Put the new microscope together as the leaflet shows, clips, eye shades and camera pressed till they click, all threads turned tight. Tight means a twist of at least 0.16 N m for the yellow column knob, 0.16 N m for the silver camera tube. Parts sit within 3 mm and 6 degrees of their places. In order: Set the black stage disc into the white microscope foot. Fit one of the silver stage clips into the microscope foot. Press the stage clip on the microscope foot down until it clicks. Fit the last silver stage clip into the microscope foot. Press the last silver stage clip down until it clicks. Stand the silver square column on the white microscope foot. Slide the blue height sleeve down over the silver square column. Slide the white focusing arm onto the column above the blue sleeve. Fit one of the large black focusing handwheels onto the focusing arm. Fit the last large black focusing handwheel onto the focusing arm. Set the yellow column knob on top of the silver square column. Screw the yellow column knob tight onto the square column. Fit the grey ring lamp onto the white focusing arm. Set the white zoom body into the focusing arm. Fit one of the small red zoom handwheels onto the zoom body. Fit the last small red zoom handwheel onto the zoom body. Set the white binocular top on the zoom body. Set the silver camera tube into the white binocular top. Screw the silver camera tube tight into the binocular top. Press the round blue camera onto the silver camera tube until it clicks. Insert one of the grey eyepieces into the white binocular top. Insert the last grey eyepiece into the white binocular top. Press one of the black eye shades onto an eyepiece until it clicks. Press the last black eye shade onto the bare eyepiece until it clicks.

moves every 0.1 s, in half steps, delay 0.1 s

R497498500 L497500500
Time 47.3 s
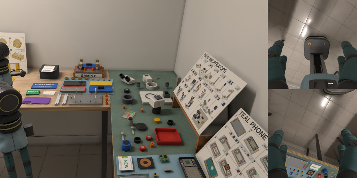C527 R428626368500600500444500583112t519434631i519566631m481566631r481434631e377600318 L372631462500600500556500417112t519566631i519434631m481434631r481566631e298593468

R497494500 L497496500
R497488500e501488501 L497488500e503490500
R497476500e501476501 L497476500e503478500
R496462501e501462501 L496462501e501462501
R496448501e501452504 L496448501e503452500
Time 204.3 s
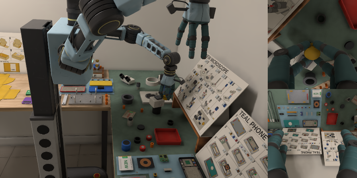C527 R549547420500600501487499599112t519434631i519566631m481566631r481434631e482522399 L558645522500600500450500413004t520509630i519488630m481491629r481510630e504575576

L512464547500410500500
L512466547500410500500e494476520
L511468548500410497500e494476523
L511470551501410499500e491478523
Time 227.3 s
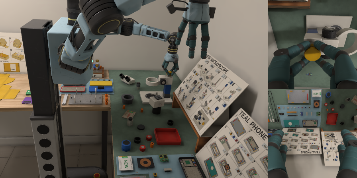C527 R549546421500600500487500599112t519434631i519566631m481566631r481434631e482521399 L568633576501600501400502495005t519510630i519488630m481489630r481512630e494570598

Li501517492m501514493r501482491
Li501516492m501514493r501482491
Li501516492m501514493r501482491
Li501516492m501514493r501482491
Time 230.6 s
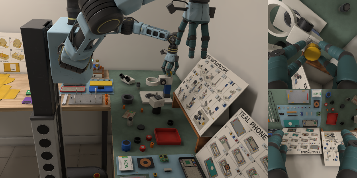C527 R549546421500600500487500599112t519434631i519566631m481566631r481434631e482521399 L568633576501600501568498573024t518520631i519480631m481480631r481521631e494568597

L497498500499354499500
L497500500497354497500
L497500500497354497500
L497498500497354497500
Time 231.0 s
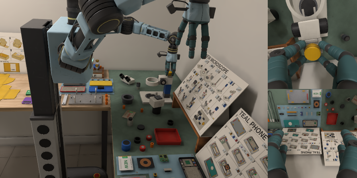C527 R549546421500600500487500599112t519434631i519566631m481566631r481434631e482521398 L568633576501600501494499600024t518520631i519480631m481480631r481521631e494568597

Re503502503 L496498501499354499500e503494494
L496498501499380499500
L497498500499422499500
hold
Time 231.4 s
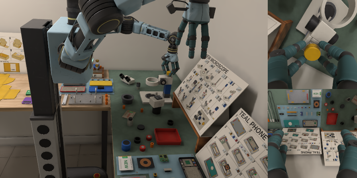C527 R549547421500600500487500599112t519434631i519566631m481566631r481434631e482521398 L568633576501600502428500569024t518520631i519480631m481480631r481521631e494567597

hold
hold
hold
L499500501500504500500t500495500i500506500m500505500r500496500
L497500500500506500500
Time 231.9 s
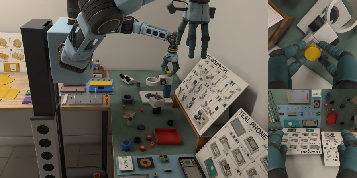C527 R549546421500600500487500599112t519434631i519566631m481566631r481434631e482521399 L568633576501600501421500561024t518520631i519480631m481480631r481521631e494567597

L497500500500510500500t500495500i500506500m500505500r500496500
L497498500500516500500t500495500i500506500m500505500r500496500
L497498500500552500500t500495500i500506500m500505500r500496500
L497498500501592501500t501500500i500506500m500501500r500496500
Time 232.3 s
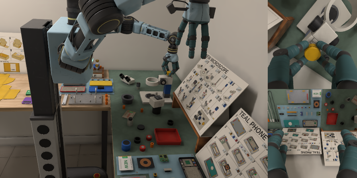C527 R549546421500600500487500599112t519434631i519566631m481566631r481434631e482521399 L568633576501600501424500565013t518515631i519485632m481484631r481517631e494567597

L497500500501624501500t500497499i500505498m500505498r500496499
L497500503503640503500t500493497i500512494m500512495r500489496
L497500503503646503500t500487494i500518490m500519491r500482492
L499498501501646501500i500519490m500519491r500482491
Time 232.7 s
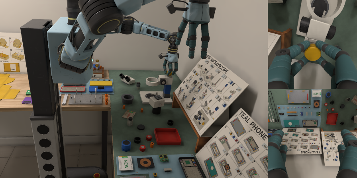C527 R549547421500600500487500599112t519434631i519566631m481566631r481434631e482521399 L568633576501600501472499596008t519513631i519488631m481487631r481515631e494568597

L497498500501646501500r500483492
L497496500501646501500
L497496500501648501500
L497496500503648500500
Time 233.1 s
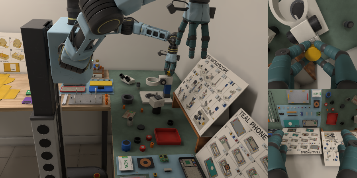C527 R549546421500600500487500599112t519434631i519566631m481566631r481434631e482521399 L568633576501600501550499587004t520510630i519490630m481489630r481513630e494569597

L497496500503648500500
L497496500503646500500
L497496500503646503500
L496496499503646503500
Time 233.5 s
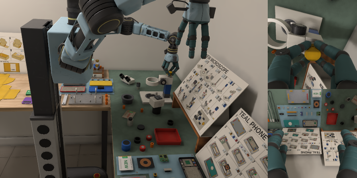C527 R549546421500600500487500599112t519434631i519566631m481566631r481434631e482521399 L568633576501600501597498523004t520510630i519490630m481489630r481513630e494569597

L496496499503646503500
L496496499501648501500e501496499
L497496500501648501500
L497496500501648501500
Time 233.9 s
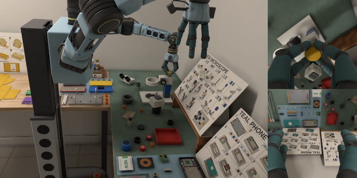C527 R549546421500600500487500599112t519434631i519566631m481566631r481434631e482521398 L568633576501600502584500446004t520510630i519490630m481489630r481513630e494570597

L497496500501646501500
L497496500501646501500
L497496500501646501500
L496498499501646501500
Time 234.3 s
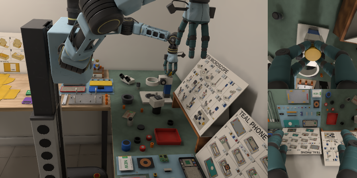C527 R549546421500600500487500599112t519434631i519566631m481566631r481434631e482521399 L568633576501600502518501402004t520510629i519490630m481489630r481513630e494569597

L496498499501648501500
L496496499501648501500
L496496499501648501500
L497496500501646501500
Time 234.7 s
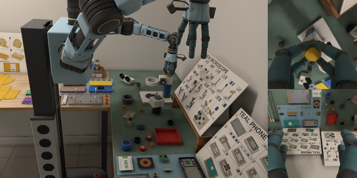C527 R550546421500600500487500599112t519434631i519566631m481566631r481434631e482521399 L568633576501600501441502419004t520510629i519490630m481489630r481513630e494570597

L497496500501646501500
L496496501501640501500
L494496500501602501500
L496496501501558501500
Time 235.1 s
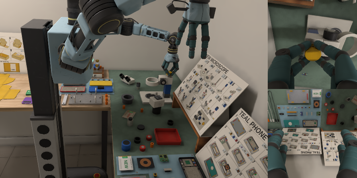C527 R549547421500600500487500599112t519434631i519566631m481566631r481434631e482521399 L568633576501600501401502486004t520510629i519490630m481489630r481513630e494570598

hold
hold
Lt499494498i500511495m500511495r500490496
Li500512494m500512495r500489495
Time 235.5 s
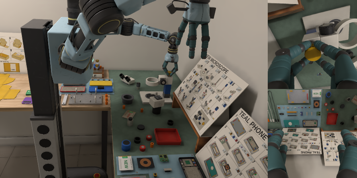C527 R550547421500600500487500599112t519434631i519566631m481566631r481434631e482521399 L568633576501600501401501511004t520510629i519490630m481489630r481513630e494571597

L494496500500498500500t499495498i500510495m500510496r500490496
L494496500500496500500t499500499i500503498m500503498r500497498
L496498501500492500500t499507501i500494500m500495500r500504500
L496498501500490500500t499509501i500491501m500492501r500507501
L497498500500490500500t499509501i500490500m500492500r500507501
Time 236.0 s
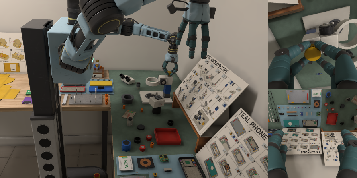C527 R550547421500600500487500599112t519434631i519566631m481566631r481434631e482521399 L568633576501600501400501509008t519513630i519488630m481487630r481514630e494570597

L497498500499490499500i500491501m500493501
L497498500499468499500t500502500i500496500m500497500r500502500
L497500500499426499500i500500501e501494499
L497498500499390499500t500499500i500501500m500501500
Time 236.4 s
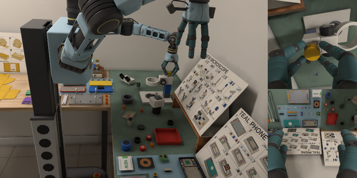C527 R549546421500600500487499599112t519434631i519566631m481566631r481434631e482521399 L568633576501600501400501502027t518521631i519478631m481479631r481520631e494571597

L497498500500366497500
L497498500500358497500i500501500
L497500500499356499500
L497500500499354499500
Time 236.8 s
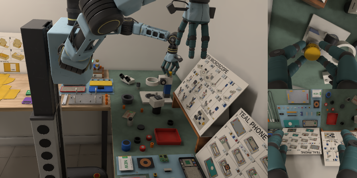C527 R549547421500600500487499599112t519434631i519566631m481566631r481434631e482522399 L568633576501600502420502440025t518520631i519479631m481480631r481520631e494570597

L497498500497354497500
L497498500499354499500
L497498500500354497500
L497498500499354499500
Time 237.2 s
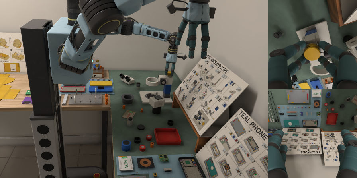C527 R549547421500600500487500599112t519434631i519566631m481566631r481434631e482522399 L568633576501600502487502401024t518520631i519480631m481480631r481520631e494570597

L497500500500354497500e503494497
L497500500497354497500
L497498500500354497500
L499498501499354499500
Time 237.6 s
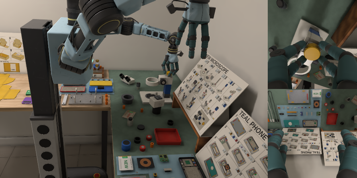C527 R549546421500600500487500599112t519434631i519566631m481566631r481434631e482521399 L568633576501600502563501422024t518520631i519480631m481480631r481520631e494569597

L499498501499354499500
L497498500499354499500
L497498500499354499500
L497498500499354499500
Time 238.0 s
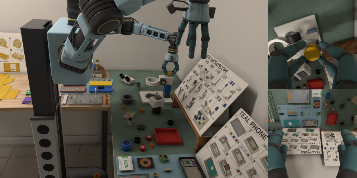C527 R549546421500600500487500599112t519434631i519566631m481566631r481434631e482521399 L568633576500600501600500492024t518520631i519480631m481480631r481520631e494569597

L497498500499356499500
L497500500500356497500e501494499
L497500500500354497500
L497498500499354499500
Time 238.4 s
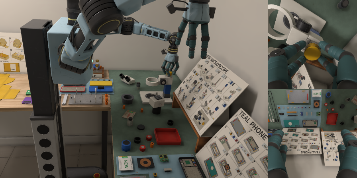C527 R549546421500600500487500599112t519434631i519566631m481566631r481434631e482521399 L568633576500600501575499566024t518520631i519480631m481480631r481520631e494569597

L496498501497354497500
L496498501497354497500
L496498501497354497500
L499500501499354499500
